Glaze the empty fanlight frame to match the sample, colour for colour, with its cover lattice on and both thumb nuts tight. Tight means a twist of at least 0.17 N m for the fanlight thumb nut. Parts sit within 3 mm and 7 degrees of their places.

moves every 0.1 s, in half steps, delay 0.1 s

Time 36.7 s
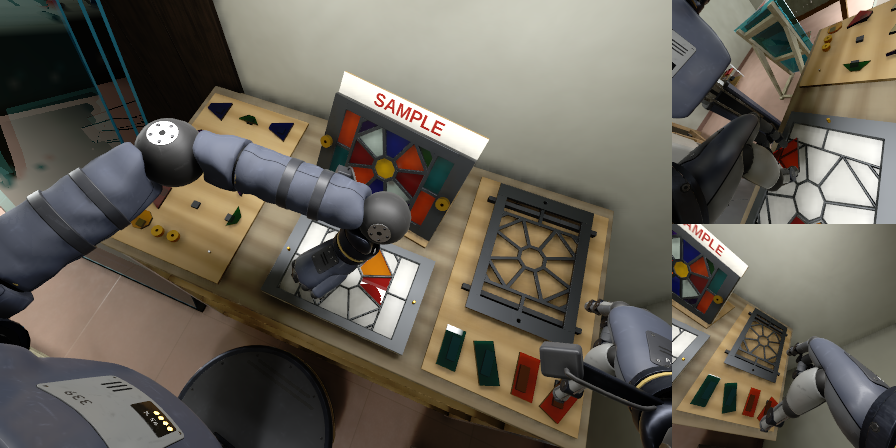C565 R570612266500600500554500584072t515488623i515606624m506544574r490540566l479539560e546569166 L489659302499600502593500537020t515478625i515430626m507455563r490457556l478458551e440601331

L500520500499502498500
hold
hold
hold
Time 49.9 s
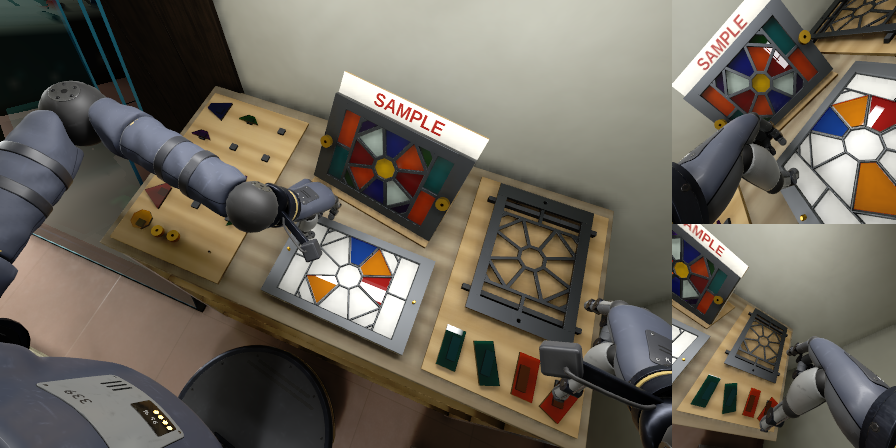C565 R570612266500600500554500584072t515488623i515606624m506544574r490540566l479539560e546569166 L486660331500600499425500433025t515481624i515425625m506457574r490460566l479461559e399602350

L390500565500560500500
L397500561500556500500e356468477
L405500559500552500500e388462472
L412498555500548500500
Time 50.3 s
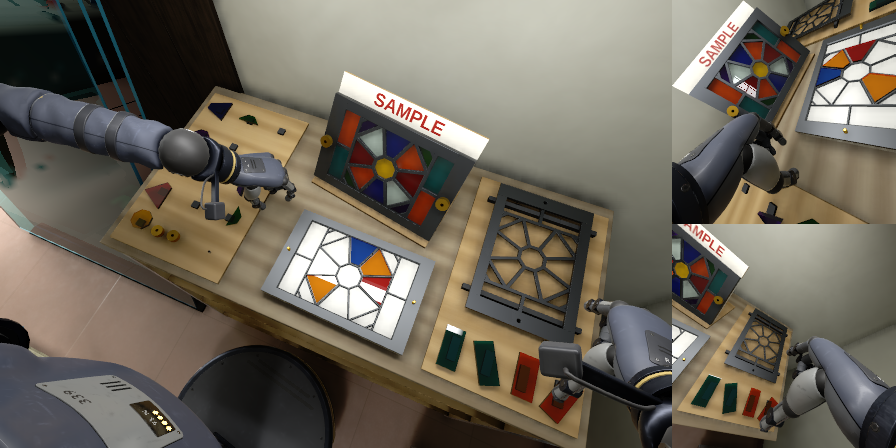C565 R569612266500600500554500584072t515488623i515606624m506544574r490540566l479539560e546569166 L462660345500600500404500471025t515481624i515425625m506457574r490460566l479461559e363597349

L417500551501546502500
L417502551501546502500
L415502552498546501500
L415502552498548501500
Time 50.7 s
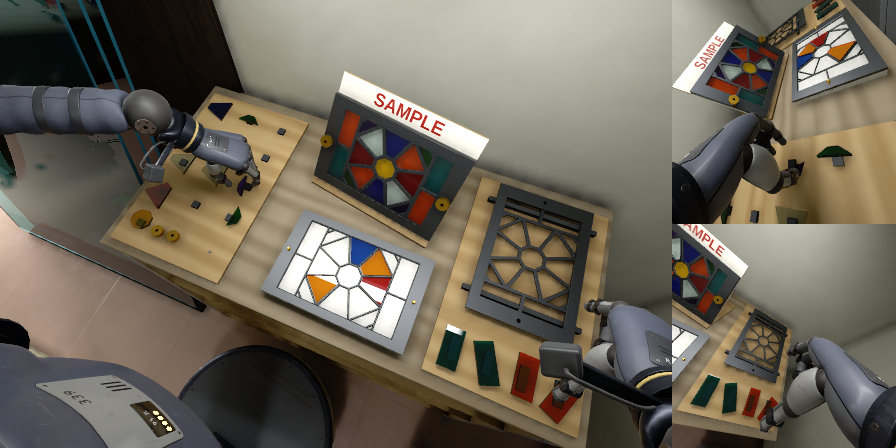C565 R570612266500600500554500584072t515488623i515606624m506544574r490540566l479539560e546569166 L444660356500600500400500505025t515481624i515425625m506457574r490460566l479461559e346593342

L422504548500546500500
L431506541500540500500
L452514529500528500500
L473522516501516502500
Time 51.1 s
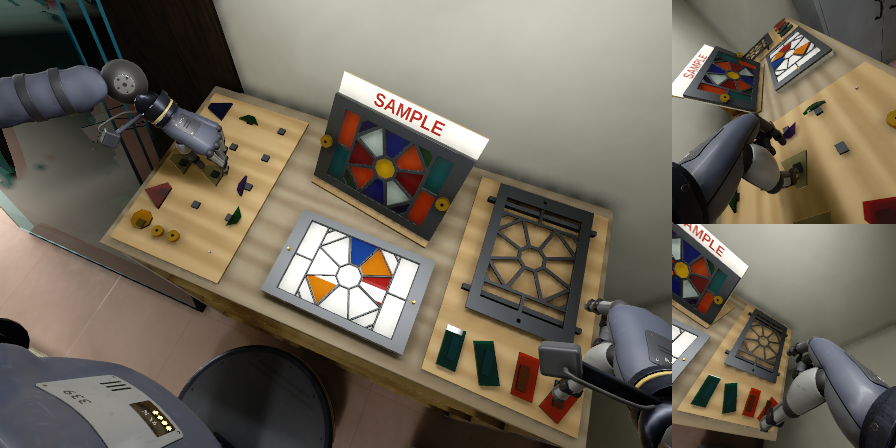C565 R569612266500600500554500584072t515488623i515606624m506544574r490540566l479539560e546569166 L427661366500600500406500534025t515481624i515425625m506457574r490460566l479461559e340596338

L491516505
L498506501
hold
hold
L500506500t500506500i500494500
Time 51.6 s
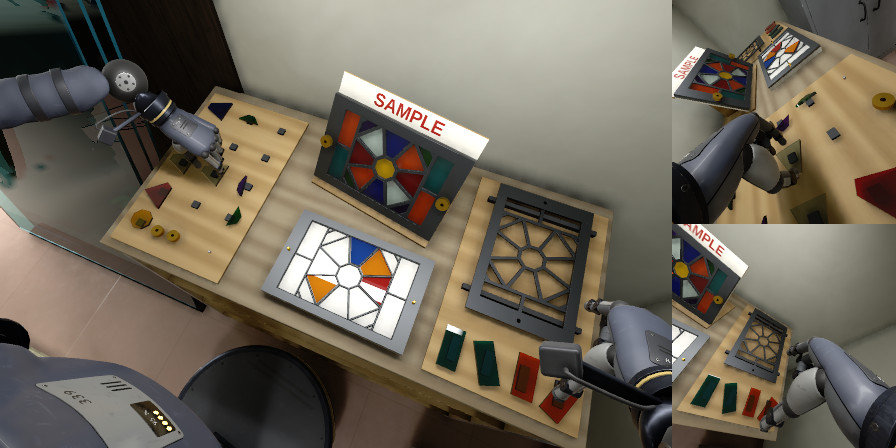C565 R570612266500600500554500584072t515488623i515606624m506544574r490540566l479539560e546569166 L425663367500600500408500539025t515481624i515425625m506457574r490460566l479461559e340597338

L501512502
L501514502
L500512500
L499508498
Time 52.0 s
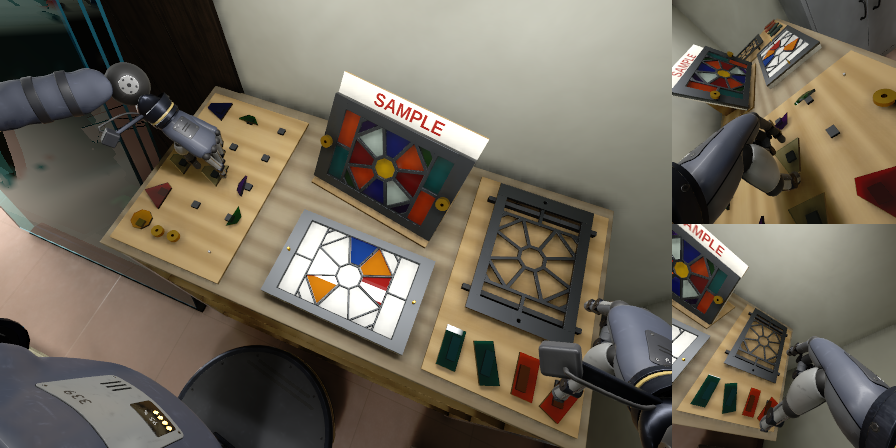C565 R570612266500600500554500584072t515488623i515606624m506544574r490540566l479539560e546569166 L425666367499600500408500539033t515486624i515420625m506457574r490460566l479461559e340598339

hold
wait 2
Lt500495500i500505500
hold
Lt500495500i500505500
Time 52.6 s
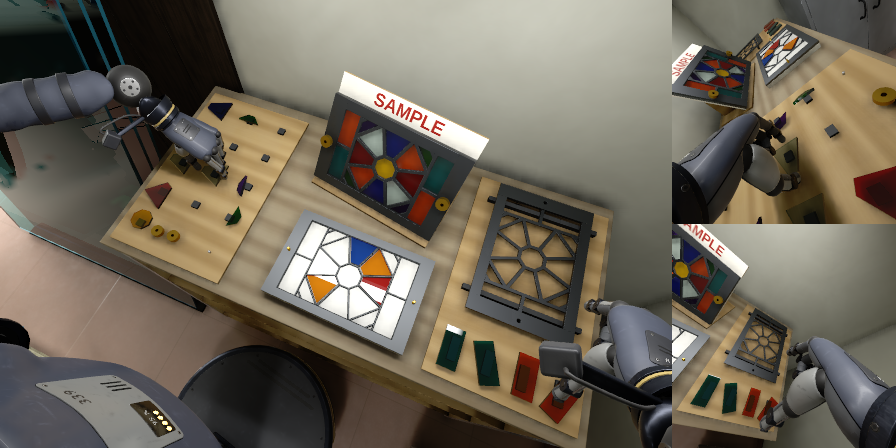C565 R570612266500600500554500584072t515488623i515606624m506544574r490540566l479539560e546569166 L425666367499600500408499539032t515486624i515420625m506457574r490460566l479461559e340598339

Lt500496500i500505500
Li500505500
Lt500497500i500505500
Lt500496500i500505500
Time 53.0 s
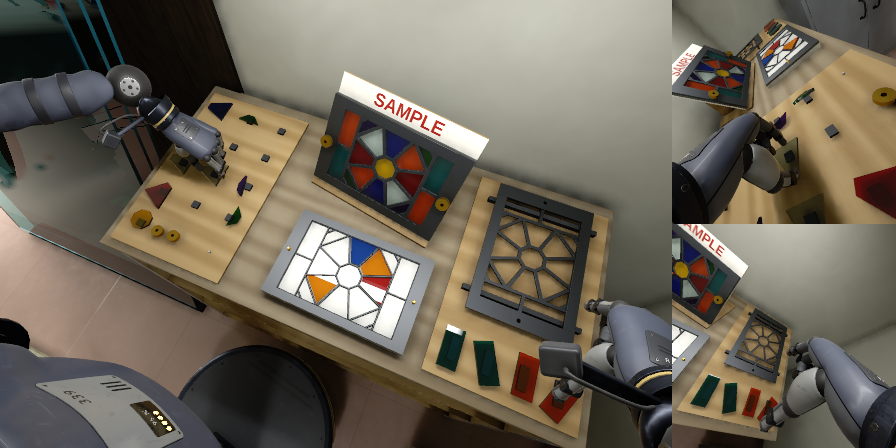C565 R570612266500600500554500584072t515488623i515606624m506544574r490540566l479539560e546569166 L425666367499600500408499539024t515481624i515426625m506457574r490460566l479461559e340598339

Li500505500
Lt500496500i500506500
Lt500496500i500506500
Lt500497500i501504499
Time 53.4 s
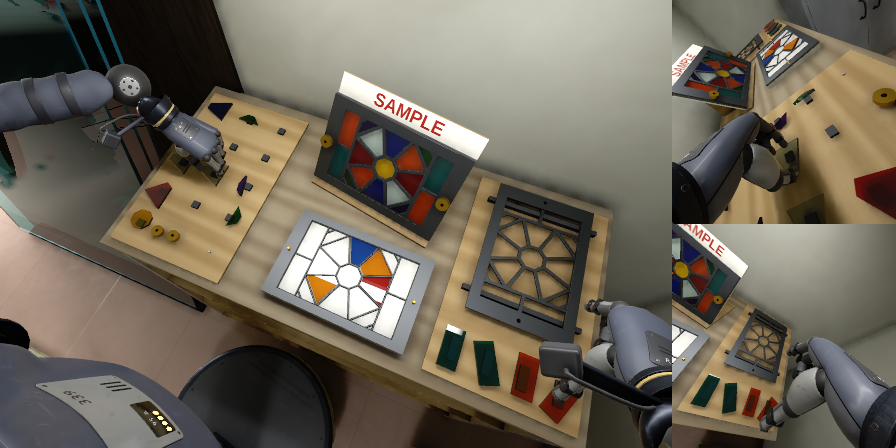C565 R570612266500600500554500584072t515488623i515606624m506544574r490540566l479539560e546569166 L425666367500600500408500539019t515478624i515430626m506457574r490460566l479461559e340598339

Lt500493499i501509498m500500498r500500498l500500499
Lt501488497i502513496m500500497r500500497l500500497
Lt501487497i502514496m500500497r500500497
Lm500500497r500500497l501500497
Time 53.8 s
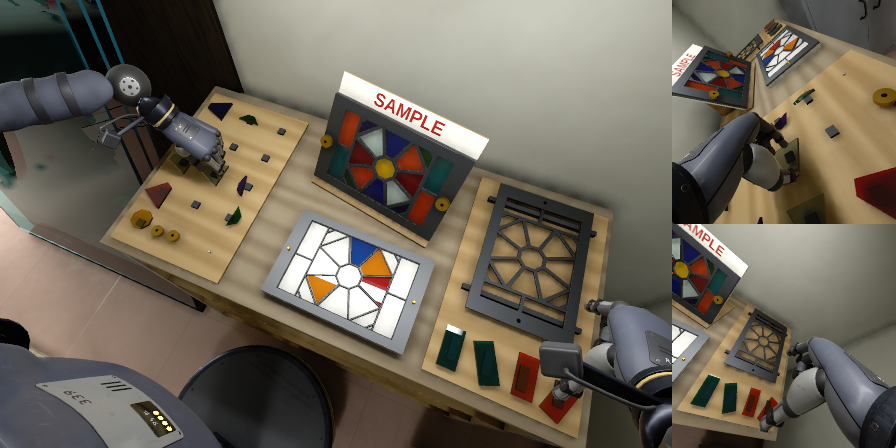C565 R570612266500600500554500584072t515488623i515606624m506544574r490540566l479539560e546569166 L425666367500600500408500539019t515478625i515431626m506457572r490460564l479460557e340598339

L500500500m500500497r500500497
Lm500500497r500500497l501499498
L500498500m500500497r500500497l500500498
L500496500e498492499
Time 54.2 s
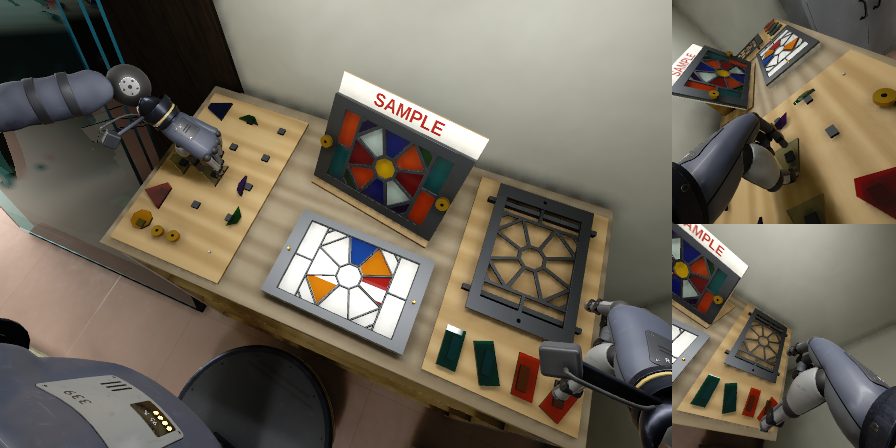C565 R570612266500600500554500584072t515488623i515606624m506544574r490540566l479539560e546569166 L425666367499600500408500539020t515478625i516431626m506457568r490460560l479460554e340598339

L500494500m500500497r500499497l500500498e500494500
L500492500e498496499
L500488500m500500497e495494497
L500480500m500499498r499499499l500499499
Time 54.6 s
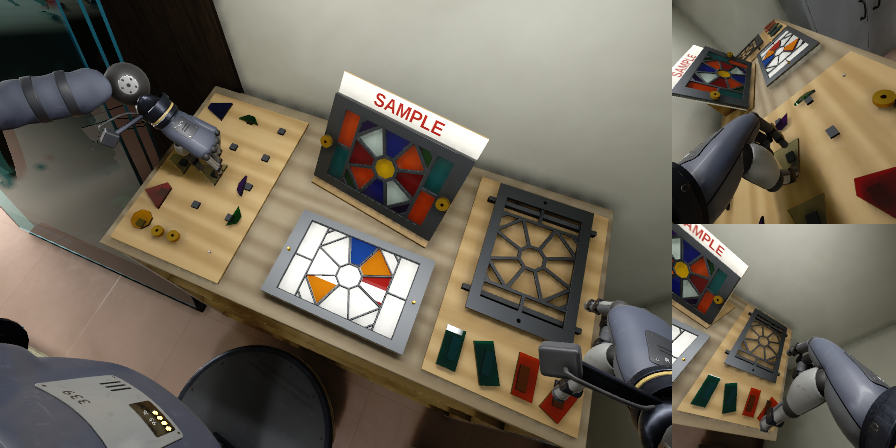C565 R570612266500600500554500584072t515488623i515606624m506544574r490540566l479539560e546569166 L425665367499600500408499539020t515478625i516431626m506457565r490459557l479460552e340597339

L500474500
L500476500
Lm500499499r500498499l500499499
hold
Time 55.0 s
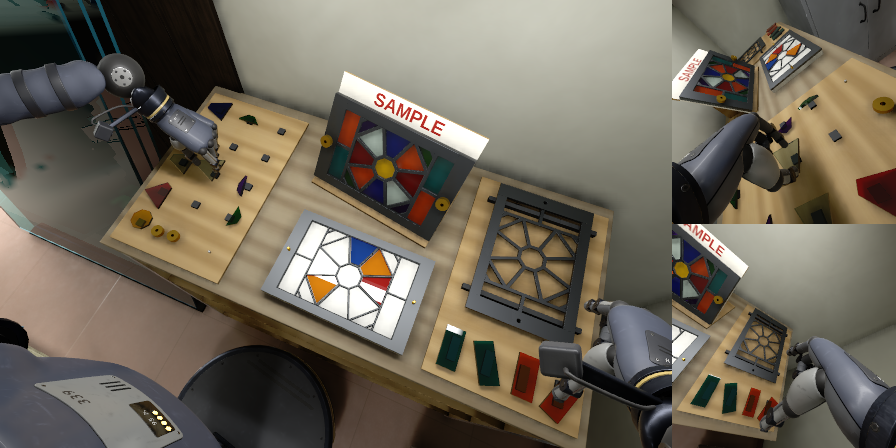C565 R570612266500600500554500584072t515488623i515606624m506544574r490540566l479539560e546569166 L425660367499600500408499539020t515478625i516431626m506456563r490459557l478459551e340596338

hold
L510488491500502500500
L525478478500506500500
L549480454500514500500
